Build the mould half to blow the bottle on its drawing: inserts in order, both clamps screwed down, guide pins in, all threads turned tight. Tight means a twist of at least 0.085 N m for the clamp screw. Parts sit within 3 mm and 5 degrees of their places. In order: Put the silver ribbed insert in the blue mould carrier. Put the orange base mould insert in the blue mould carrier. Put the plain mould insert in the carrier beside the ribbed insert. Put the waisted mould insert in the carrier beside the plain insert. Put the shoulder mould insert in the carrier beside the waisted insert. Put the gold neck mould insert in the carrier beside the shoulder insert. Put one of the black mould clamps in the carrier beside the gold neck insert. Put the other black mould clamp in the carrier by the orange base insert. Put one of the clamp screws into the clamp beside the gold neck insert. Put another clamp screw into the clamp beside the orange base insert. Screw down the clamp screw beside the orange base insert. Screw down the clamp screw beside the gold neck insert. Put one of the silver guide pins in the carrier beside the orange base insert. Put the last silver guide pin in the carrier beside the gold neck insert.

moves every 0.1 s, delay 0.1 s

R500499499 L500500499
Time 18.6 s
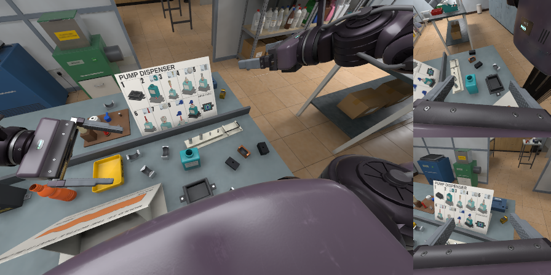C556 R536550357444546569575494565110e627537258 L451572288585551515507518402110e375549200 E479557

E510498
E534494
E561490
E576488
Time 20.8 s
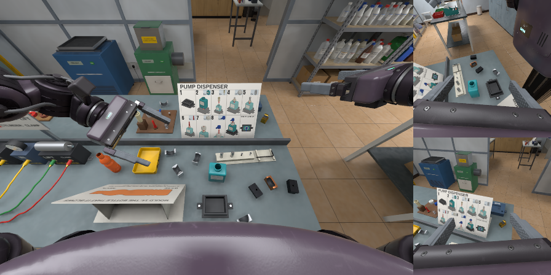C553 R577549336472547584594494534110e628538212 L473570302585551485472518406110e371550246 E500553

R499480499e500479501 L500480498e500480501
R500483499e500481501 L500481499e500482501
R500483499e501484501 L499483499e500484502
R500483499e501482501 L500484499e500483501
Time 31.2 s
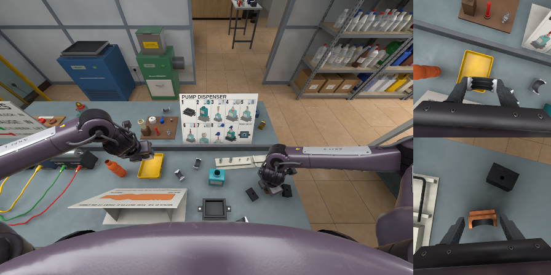C553 R577672305528596509533500406070e616562284 L433637330495594533598498518055e377561265 E500553

R500500499
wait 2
R500499499500500500460
R500499499500500500460
R500500499500500500460
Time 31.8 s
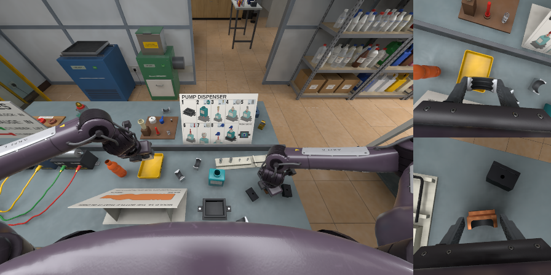C553 R577672305527596509533500406066e616562284 L433637330495594533598498518055e377561265 E500553

R500500499500500500460
R500500499501500500460
R500500499500500500490
R500498500500500500490 L500497499500501501500
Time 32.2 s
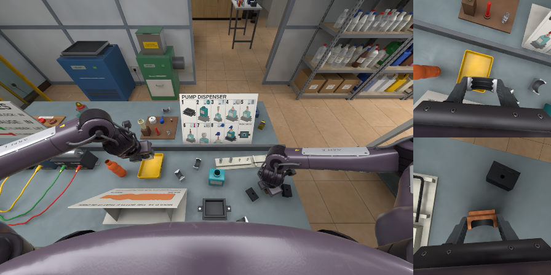C553 R577672305527596509533500406056e616562284 L433637330495594533598498518055e377561265 E500553

R500495499500500500490 L499494500500503502500
R501488499 L499488500500507503500
R500479499501499500500e502488499 L497481500500513504500
R500470501500496500500 L495474500500518506500
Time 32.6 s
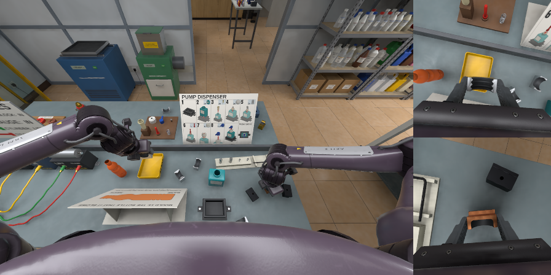C553 R576668305527596510534500406056e617559283 L432632330495594534600503507055e376559264 E500553

R500465503498491500500 L494468501499522508500e498483501
R501463506497485499500 L494465502498525509500e499479503
R501464509497478499500 L494465503498526510500
R501466512496474499500 L493466502499525510500
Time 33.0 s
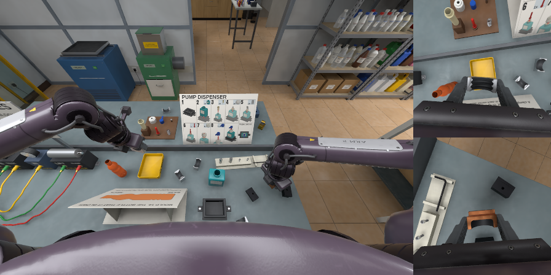C553 R577652308525596512555496416056e621552279 L429617332495594534594516470055e376552264 E500553

R501468512496472498500 L493466502499524509500e500468496
R501469512497471498500e505484490 L493466502499524509500e501465496
R501468512497470498500e505480490 L493464502499526509500e502467494
R501468513497470498500e504483490 L494465502499526509500e503472495
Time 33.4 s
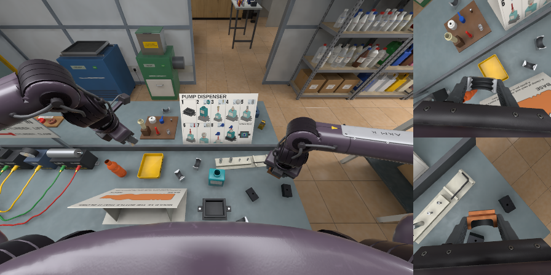C553 R577638314521596517585491449056e624544273 L426603333495594534573527437055e375538261 E500553

R501468512497470497500e504488490 L493467503499525510500e504474496
R501468513497470497500e503485491 L494470503499523509500e505476496
R501468513498470496500e502485491 L495474502499519507500e504480496
R501467513499470496500e502490491 L496481501499514505500e503486497
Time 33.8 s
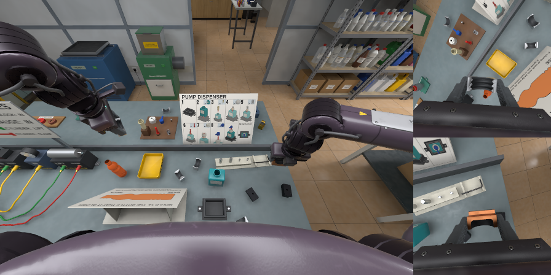C553 R578624320516596522599485494056e626538268 L424590334495594534542533416055e377528258 E500553

R501467512499470496500e502489491 L498489499500508503500e503491499
R501467512499470495500e500486493 L499494499500504502500
R501468513499470495500e500489494
R501468513499470494500e501492495
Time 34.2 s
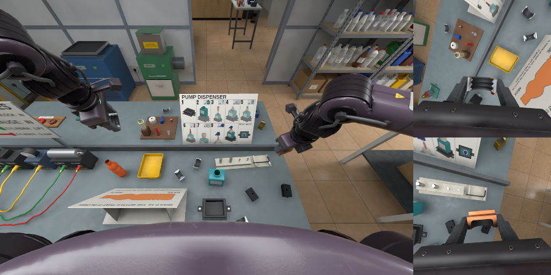C553 R578610326512596526589478539056e627534264 L423587335494594534534534412055e377526258 E500553

R501467512500470494500e499488495
R501467512501470494500e498487495
R500468512501470494500e497486496
R500470511501472494500e496485497
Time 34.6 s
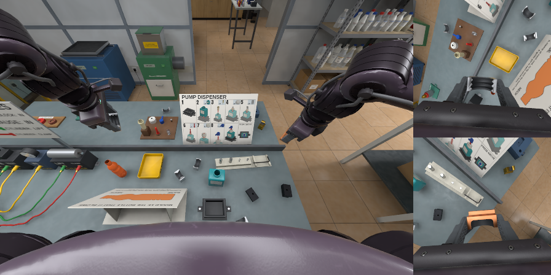C553 R578596332507595531560471575056e627529261 L423587335494594534534534412055e377526258 E500553

R501473510501476494500e497488498
R501480507501482495500e497492500
R500488504501489497500
R500493502501494499500
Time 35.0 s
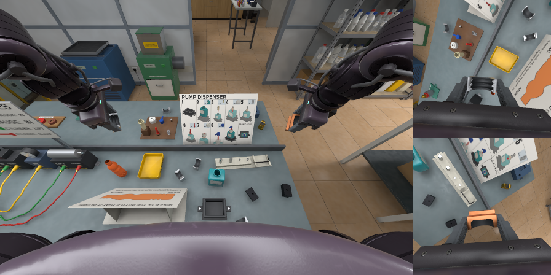C553 R579588336505594533534467588056e626525260 L423587335494594534534534412055e377526258 E500553

hold
hold
hold
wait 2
R500498498 B498497500
